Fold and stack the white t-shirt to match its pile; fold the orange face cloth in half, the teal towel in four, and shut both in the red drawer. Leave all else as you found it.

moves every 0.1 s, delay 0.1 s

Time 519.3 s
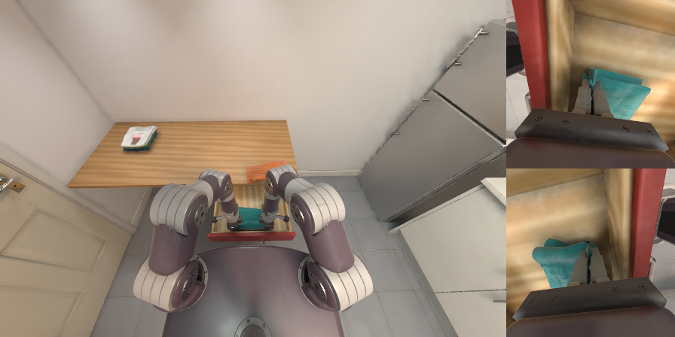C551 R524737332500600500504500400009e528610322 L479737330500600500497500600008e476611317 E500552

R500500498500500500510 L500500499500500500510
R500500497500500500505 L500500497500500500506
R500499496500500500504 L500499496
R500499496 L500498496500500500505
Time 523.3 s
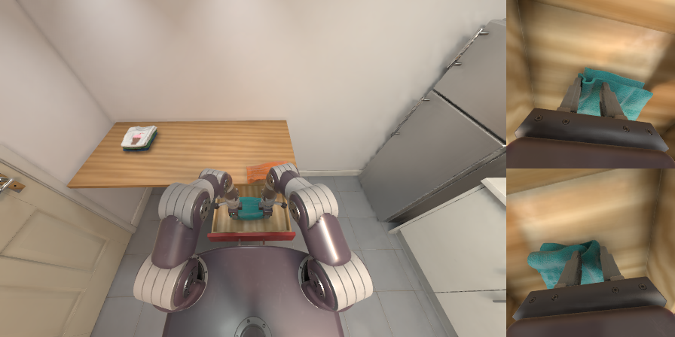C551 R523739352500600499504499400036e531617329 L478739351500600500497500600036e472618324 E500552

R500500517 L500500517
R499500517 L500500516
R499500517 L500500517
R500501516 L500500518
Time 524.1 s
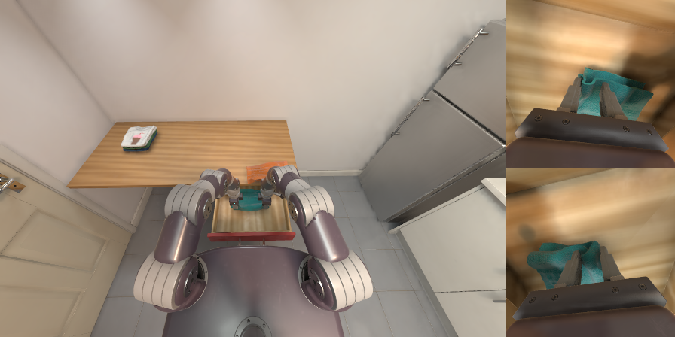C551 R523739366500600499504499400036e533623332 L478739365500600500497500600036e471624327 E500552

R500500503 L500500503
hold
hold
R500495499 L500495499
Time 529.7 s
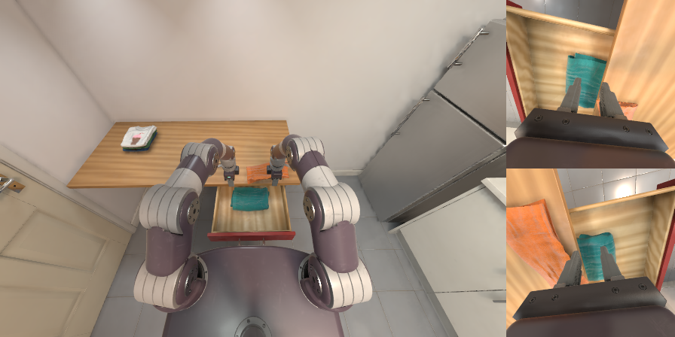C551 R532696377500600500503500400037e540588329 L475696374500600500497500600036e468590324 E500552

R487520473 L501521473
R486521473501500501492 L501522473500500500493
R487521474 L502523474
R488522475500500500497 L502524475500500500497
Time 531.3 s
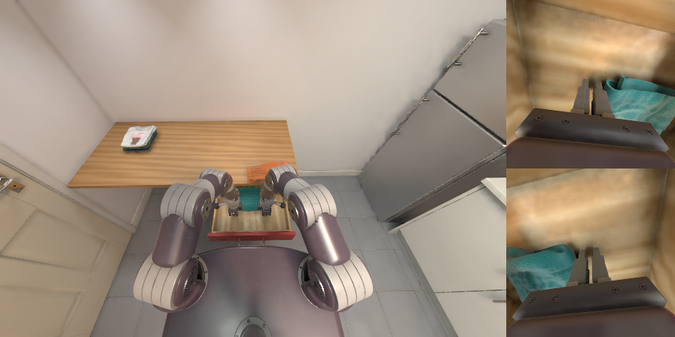C551 R522742352500600500503500400012e530620328 L478742350500600500497500600011e473620324 E500552

R500498510 L500499510
R500498512 L500498513
R501499513 L500499514
R500499515 L501499513
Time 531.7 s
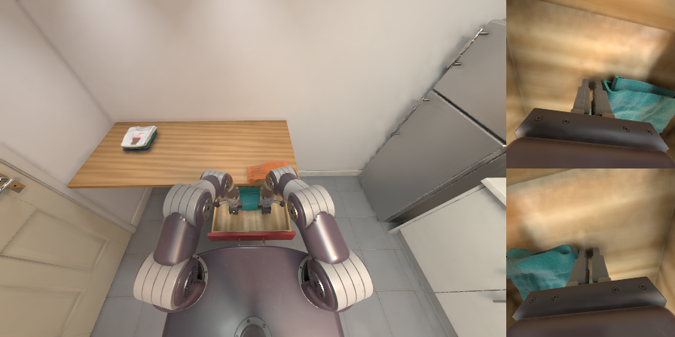C551 R522742356500600501504501400012e531621329 L478742355500600500497500600011e472622326 E500552

R501499513 L501499513
R500499514 L500499513
R500500511 L500499511
R500499508 L500499509
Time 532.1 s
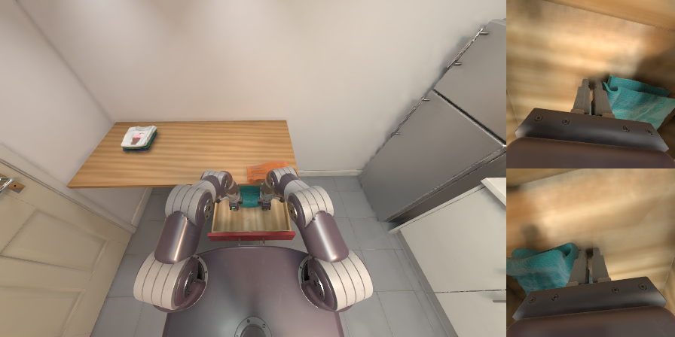C551 R522742362500600501503501400012e532623330 L478742360500600500497500600011e472624327 E500552

R500499504 L500499504
hold
hold
hold
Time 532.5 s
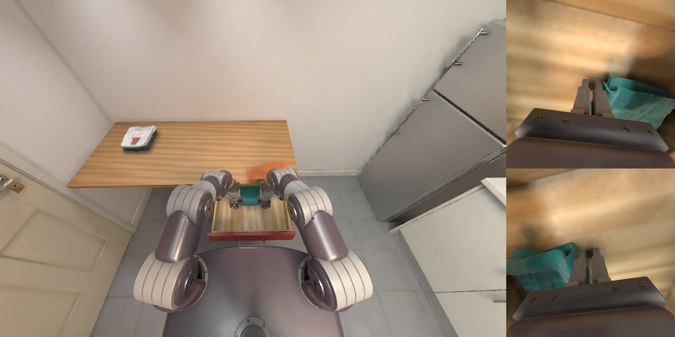C551 R522742364500600501503501400012e532624331 L478742362500600500497500600011e472625327 E500552

R500490497 L500491498
R500480495500500499503 L500481496500500499503
R501470494499499499503 L500471494
R502464494499499500506 L500465493499500500508
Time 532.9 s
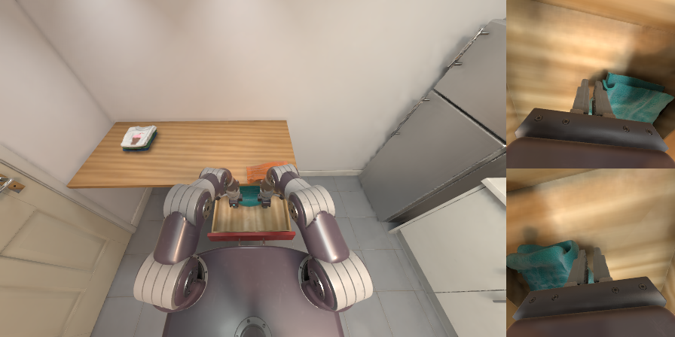C551 R522735362500600500504500400015e531616330 L478735361501600500497500600014e471617326 E500552

R504461497 L499462497
R506461501500500500506 L499461501500500500507
R507461504 L499461503
R508461505499500499507 L498461504499500500506
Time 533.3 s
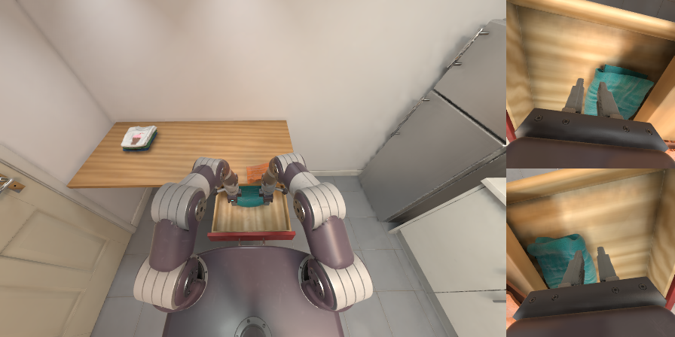C551 R524717363500600501504501400034e533601330 L478717361501600501497499600033e471602325 E500552

R509461506 L498462506
R509462509499500500505 L498463509499500500506
R510466515 L498466514
R512471522500501500505 L498470521500500500504
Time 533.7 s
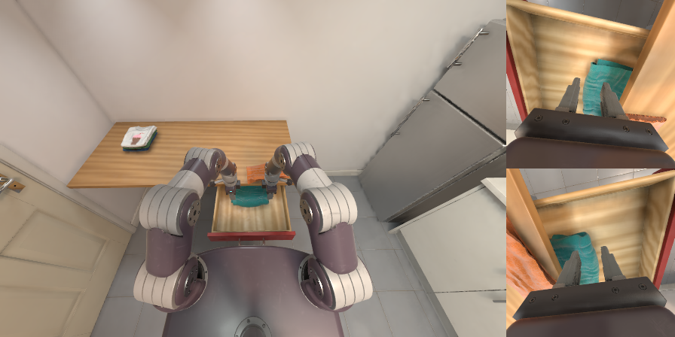C551 R528703367500600500504500400039e537589328 L477704365501600500497500600039e469591324 E500552

R512477529 L499476528
R512482531 L499481531500500500503
R510487527 L499486528
R508490520 L499490521
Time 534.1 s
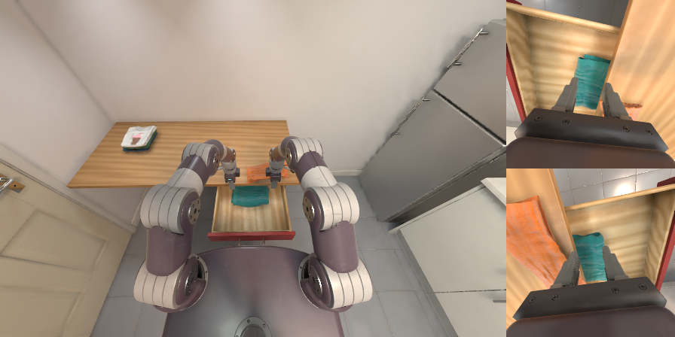C551 R533695380500600499504499400044e541589330 L476695378501600500497500600046e468591326 E500552

R504495510 L500494510
R501498502500499500503 L500497502
hold
hold
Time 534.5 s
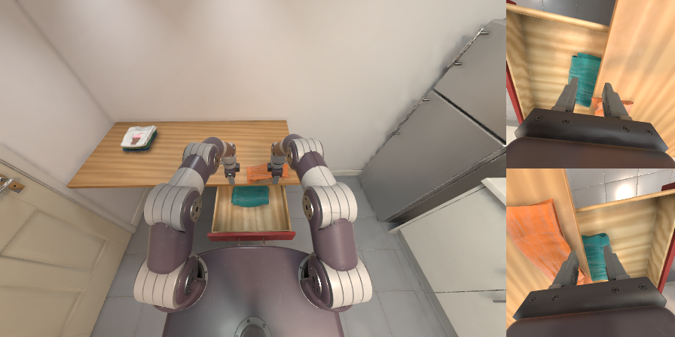C551 R534694382500600499505499400047e541590332 L476694380501600500497500600046e468592327 E500552

hold
hold
B503498501
B511493502
B522486504
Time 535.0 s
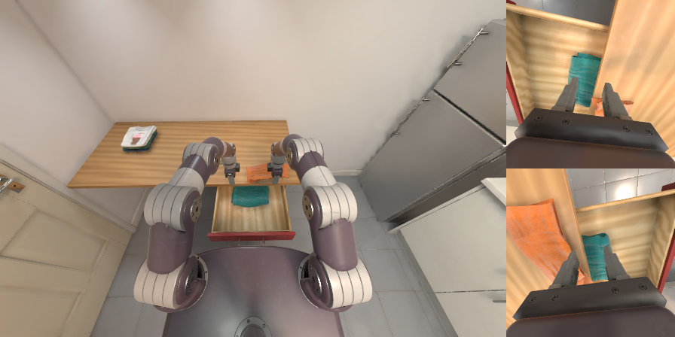C551 R534694383500600500504500400047e542590333 L476694381501600500497500600046e469592329 E500552

B533479506
B543474508
B550470509
B554468510
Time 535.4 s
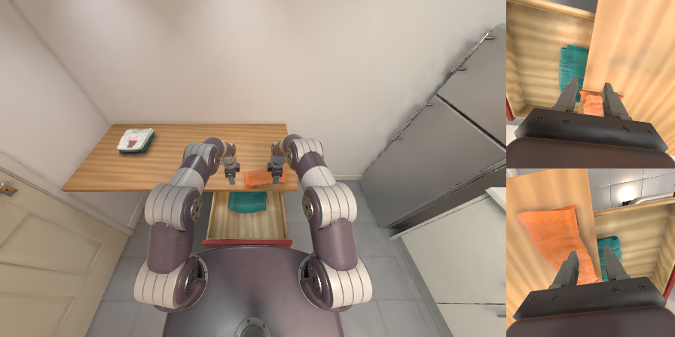C551 R534694383500600500504500400047e542590332 L476695381501600500497500600046e468592328 E500552

B554467510
B551468509
B546471508
B539476507
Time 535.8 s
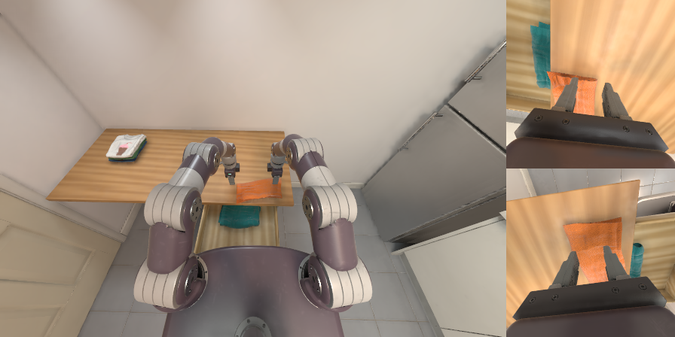C552 R533695382500600499504499400047e542590333 L476695380501600500497500600046e469592329 E500552

B530482506
B518489504
hold
hold
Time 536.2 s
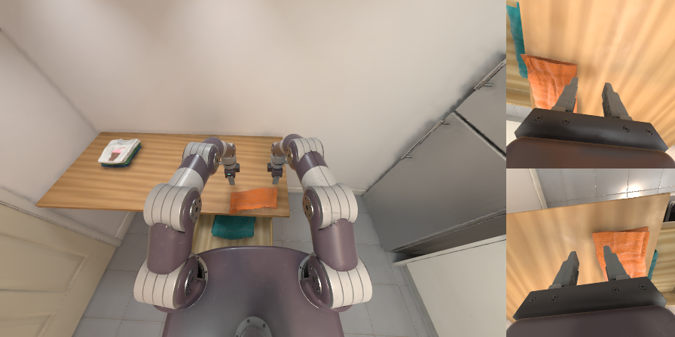C552 R533695381500600499504499400047e541589329 L475695379500600500497501600046e467591325 E500552

hold
hold
hold
hold
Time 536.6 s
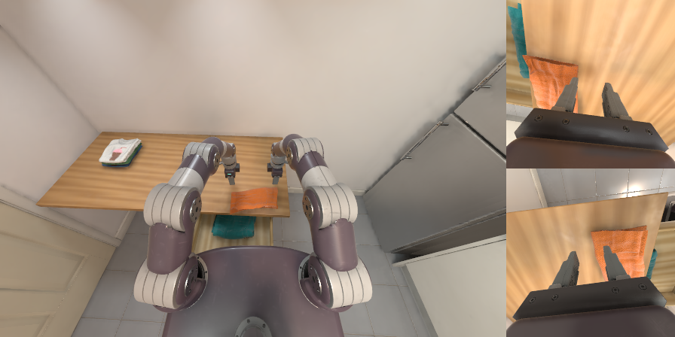C551 R534694383500600500504500400047e542590332 L476694381501600500497500600046e468592328 E500552

hold
hold
R500498498
hold
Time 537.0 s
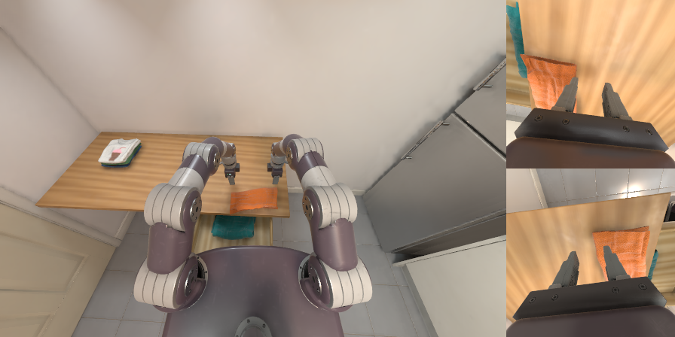C551 R534694382500600500504500400047e542590332 L476694380501600500497500600046e468592328 E500552

hold
R500502498499500500500 L501501497
R499504495499499500497 L501503493499499500500
R499507493498499500500 L502506489497498500500
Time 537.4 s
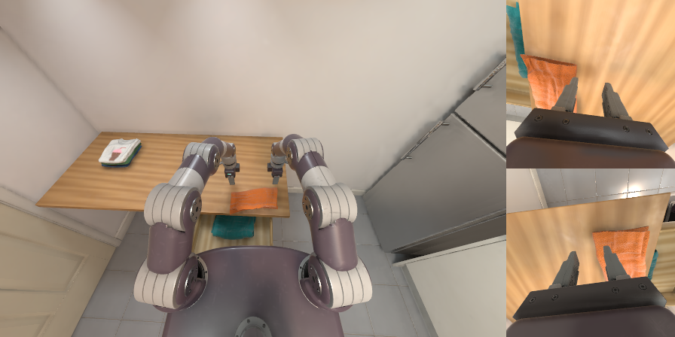C551 R534695382500600499505499400046e541591332 L476695379501600500497500600046e468592327 E500552

R499510492497499500500 L503508486497498500497
R500512491496499500500 L503510485497498500500
R500512491496499500500 L503511485496498500500
R499512491496498500500 L504511484496498500500
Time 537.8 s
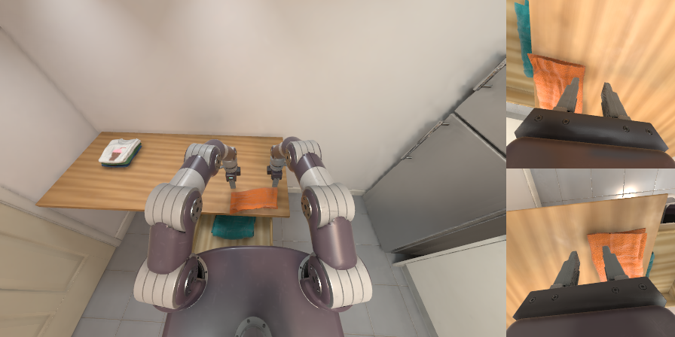C551 R533700379500600494506494400044e541595333 L477699374501600495493505600043e469594327 E500552

R499512492496498500500 L504511484496498500500
R499513493497499500500 L503511486497498500500
R500513495 L502513489498498500500
R500513497 L502515492499499500500
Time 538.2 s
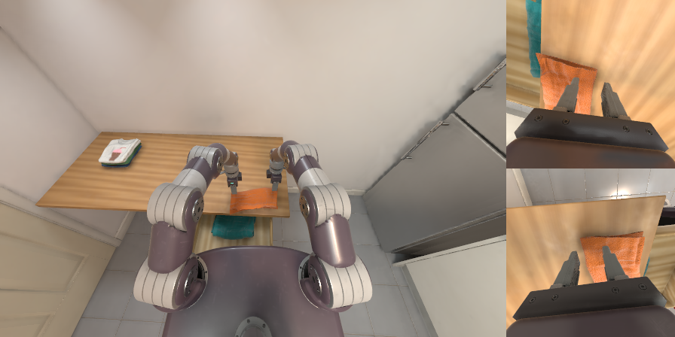C551 R533705376501599489508489401044e541600334 L479704369501599490491510599043e470597327 E500552

R500514498 L501516495499500500500
R500512500 L500514498
R500509499 L500511499
R500505499 L500506499
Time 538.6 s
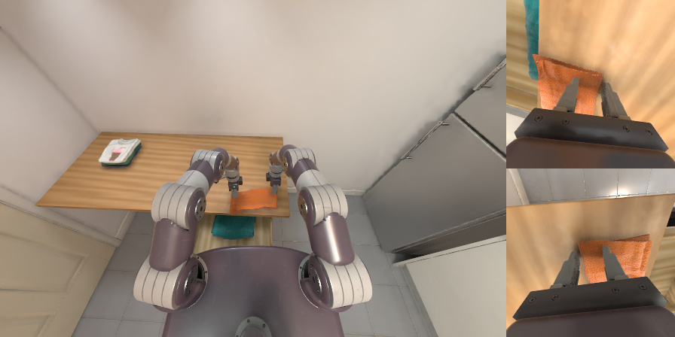C551 R533711376501599489508489401044e540604335 L479711367501599489490512599043e471602328 E500552

L500502499
hold
hold
hold
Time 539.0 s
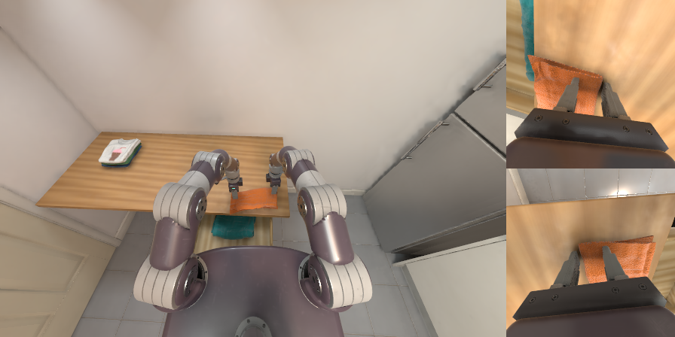C551 R533712376501599489508489401044e540605335 L479712367501599489490511599043e471603329 E500552

R500500499 L500500499
R500501499 L500501499
R500501499 L500502499
R500502498 L500502499
L500502499
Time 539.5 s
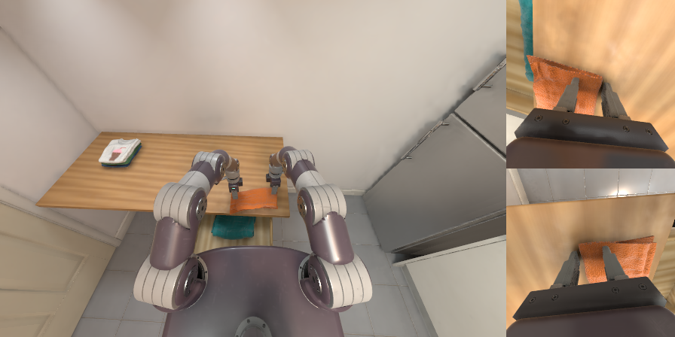C551 R533713376501599489508489401044e540605335 L479713367501599489490511599043e471603329 E500552

hold
L500502499
R500502499
hold
R500502498500500500495 L500502499500500500496
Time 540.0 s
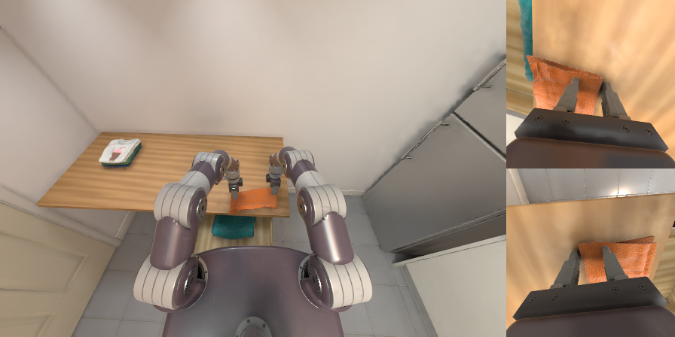C551 R533713376501599489508489401044e540606335 L479713368501599489490511599043e471604329 E500552

L500502498
R500502498500500500495 L500502497500500500494
R500502497
R500502497500500500495 L500502497501500500495
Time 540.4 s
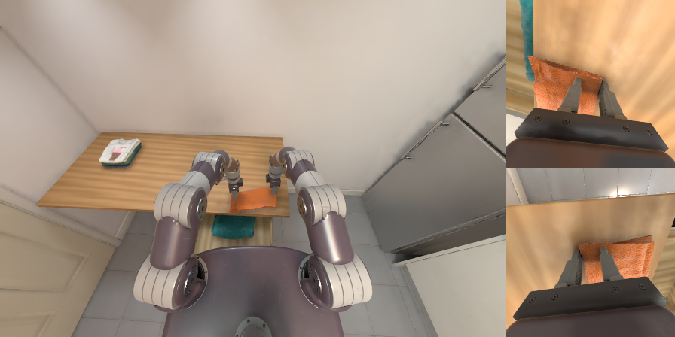C551 R533713376501599488508488401035e540606335 L479713367501599488490512599035e471604329 E500552

R500502497
R500502497501500500495 L500502497500500500495
L500502496
R500503497500500500495 L500502496500500500496
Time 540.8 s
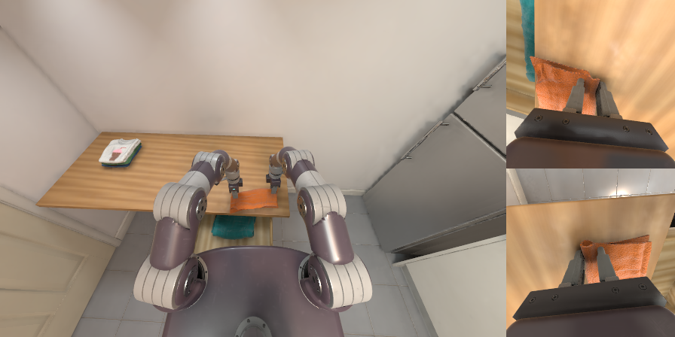C551 R533713375501599489508489401026e540605335 L479713367501599489490511599025e471603329 E500552

R500502496
R500502497500500500496 L500502496500500500495
R500502496
R500502496501500500494 L500502496500500500495
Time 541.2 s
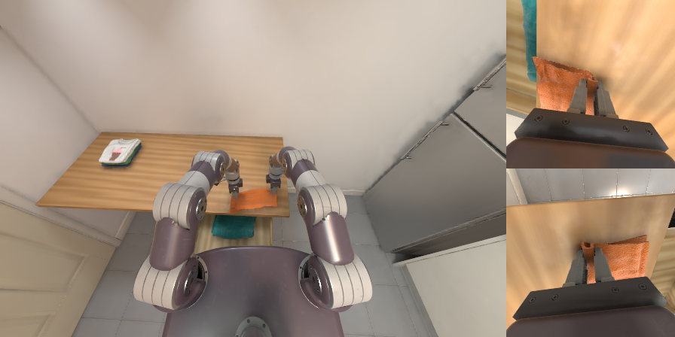C551 R533713375501599488508488401018e540604335 L479713366501599489490511599018e471602329 E500552

hold
R500503496500500500492 L500502495500500500492
R501502495499500500492 L500502494500500500492
R501502494500500500495 L499502494500500500494
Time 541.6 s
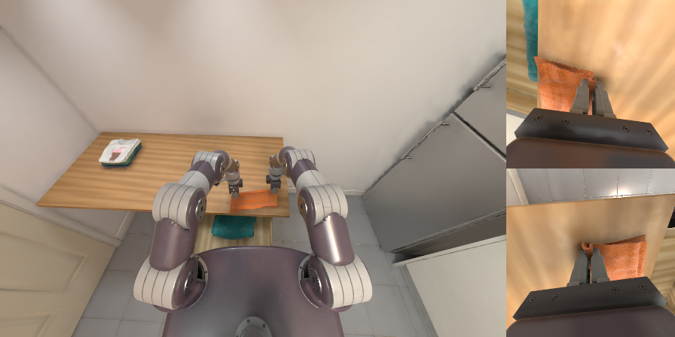C551 R533713374501599489508489401010e540604335 L480713365501599489490511599013e471602328 E500552

R501502495500500500495 L499502495500500500494
L499502496499499500494
hold
hold
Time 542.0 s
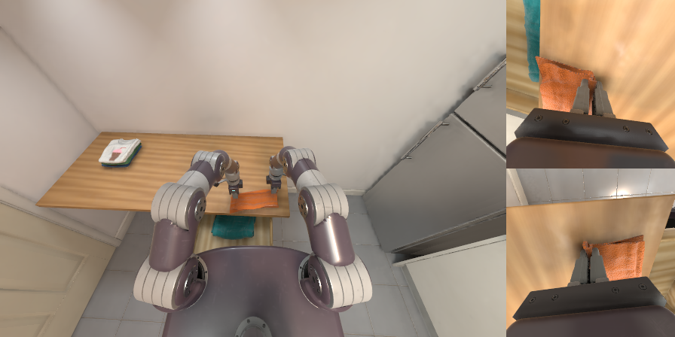C551 R533712373501599489508489401008e540603334 L480713364502599489490511599012e471601328 E500552

R500497494 L499497495500501501500
R500492492501501500500 L499491494501501501500
R500486490 L499486492
R501483488501501500500 L499482492501501500500
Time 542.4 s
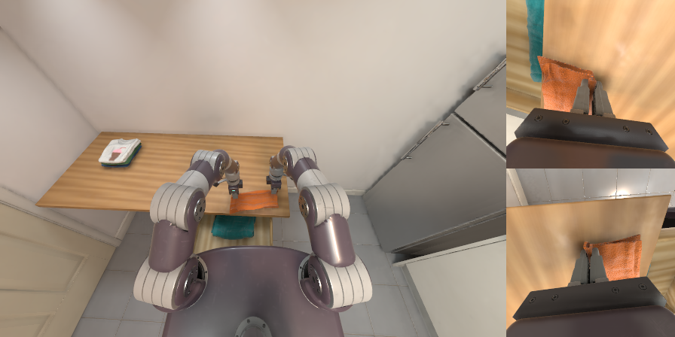C551 R533709370500600490507490401007e540598332 L479710362501599490491510599012e471597326 E500552

R501481488501501500500 L500481492502501500500
R500481488501501500500 L500481492502501500500
R500481488501501500500 L500481492501501500500
R500481488501501500500 L499481492501502500500
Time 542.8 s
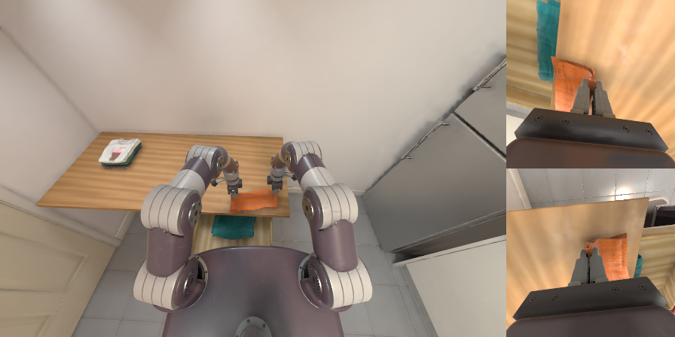C551 R533703367500600492506492401007e541589329 L479703360501600493492507599012e471589323 E500552

R500481488501501500500 L499481492
R500482487502501500500 L499481492501501501500
R500482487 L499482491502501501500
R499481488501501500500 L498482491
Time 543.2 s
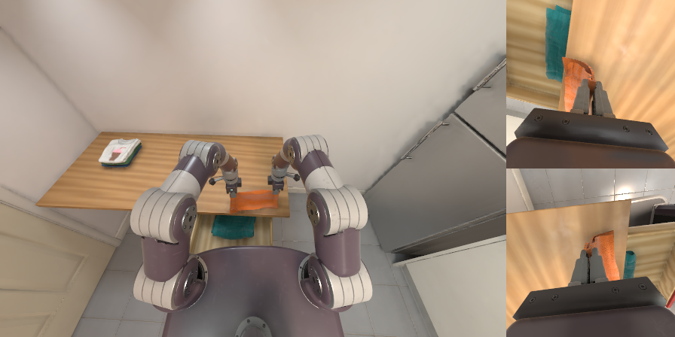C551 R534695362500600495505495400007e541580325 L479695357500600494494506600012e471581319 E500552

R499482487501501500500 L498482491501501500500
R498482487 L498482491501502500500
R498482487501501500500 L498482491502502500500
R498482487501501500500 L497482492
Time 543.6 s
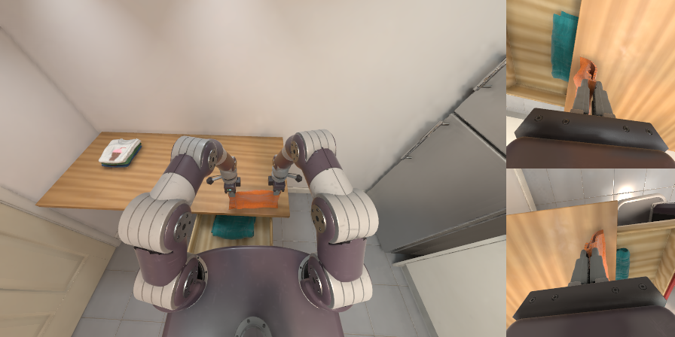C551 R533688357500600497504497400007e541572319 L478688353500600497496503600012e470573314 E500552

R498482487502501500500 L497482491501501500500
R498483488 L498482491501501500500
R499485489501501500500 L498485493501501501500
R500489491 L499489494
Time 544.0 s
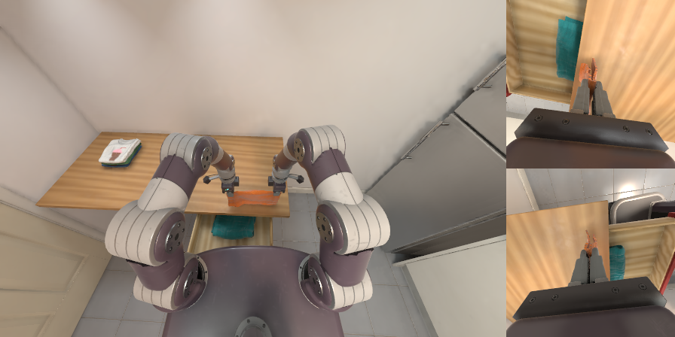C551 R532680352500600500502500400007e541565314 L477680350500600500498500600012e469567309 E500552

R500494495 L499494496500500500500
hold
hold
hold
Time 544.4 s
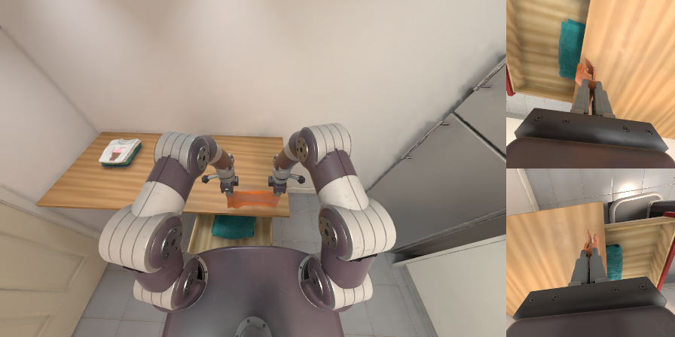C551 R532678350500600500502500400007e541563313 L477678349500600499498501600012e469566308 E500552

hold
R500499499
hold
B496502500
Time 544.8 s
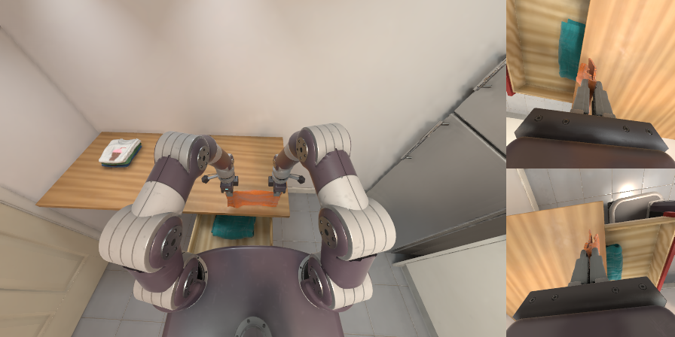C551 R532678350500600499502500400007e541563313 L477678349500600499498501600012e469566308 E500552

B488508499
B477515497
L498498496501500500500 B467522496
R497497495501500499500 B457527495
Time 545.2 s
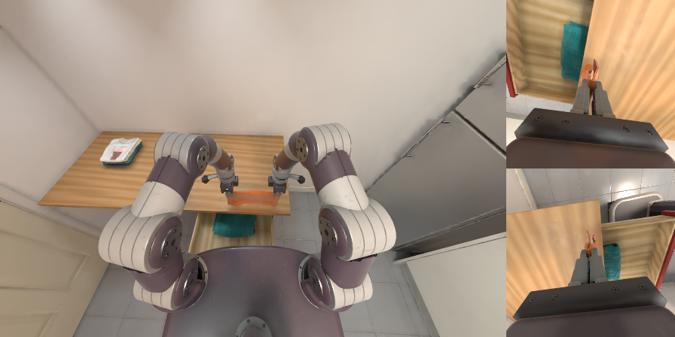C552 R532679349499600499502499400007e539563308 L477679348499600499498501600012e466566303 E500552

B451531495
B447534494
B445536494
B446535494
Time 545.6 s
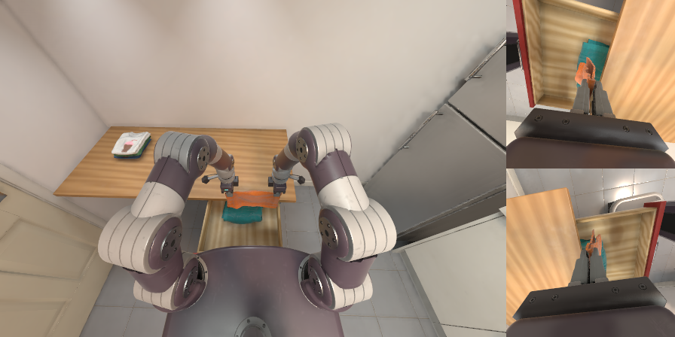C551 R532678350500600500502500400007e539563309 L477678349499600500498500600012e467566305 E500552

B449533495
B454529495
B462524496
B472518497
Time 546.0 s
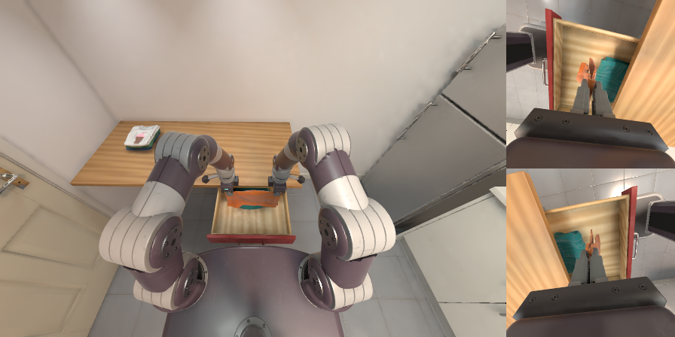C551 R533678351500600500502500400007e541563312 L478678350500600500498500600012e469566307 E500552

B482511498
hold
hold
hold
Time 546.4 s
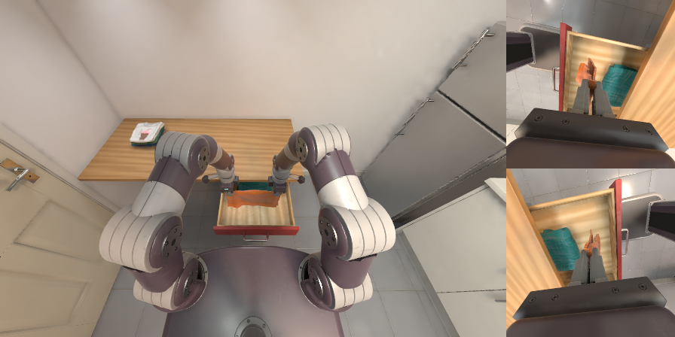C551 R533678351500600500502500400007e542563314 L478678350500600500498500600012e470566309 E500552

hold
hold
hold
hold
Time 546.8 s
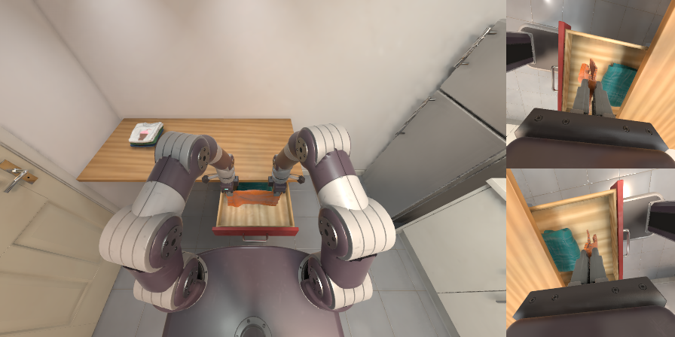C551 R532678350500600500502500400007e541563313 L477678349499600500498500600012e469566308 E500552

hold
hold
hold
hold
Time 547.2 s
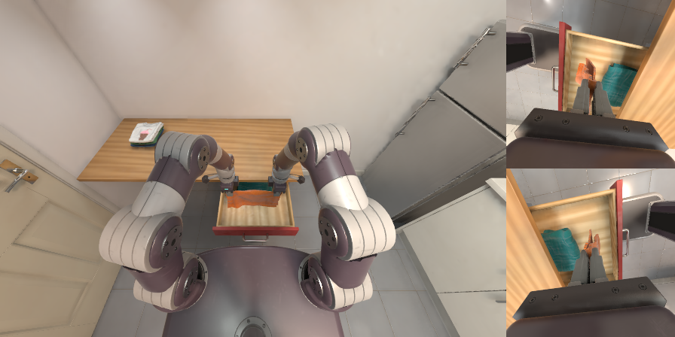C551 R532678350500600500502500400007e541563312 L477678349499600500498500600012e469566308 E500552

hold
hold
hold
hold
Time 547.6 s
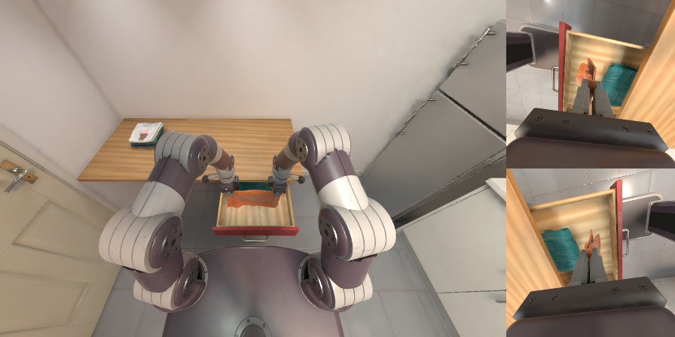C551 R532678350500600500502500400007e541563313 L477678349499600500498500600012e469566308 E500552

hold
hold
hold
hold
